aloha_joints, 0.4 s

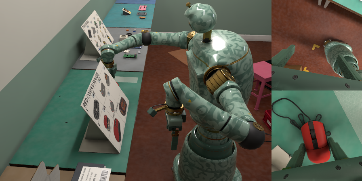R joints 97 32 -88 74 -128 106 39, 614 -216 52, 0 0 -100, -53 -85 0, 59. L joints 143 97 -106 126 160 -147 91, 339 441 197, 0 0 -100, 0 -100 0, 110. Torso joints 226. Base. Camera 502 1223 903, -3 -85 -53, -100 4 -1
[2.504, 1.697, -1.847, 2.196, 2.795, -2.565, 1.584, 1.00, 1.691, 0.563, -1.531, 1.285, -2.242, 1.854, 0.689, 0.54, 0.226, 0.000, 0.000, 0.000]

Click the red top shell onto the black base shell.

[2.504, 1.697, -1.847, 2.196, 2.795, -2.565, 1.584, 1.00, 1.687, 0.654, -1.538, 1.503, -2.247, 1.856, 0.701, 0.44, 0.227, 0.000, 0.000, 0.000]
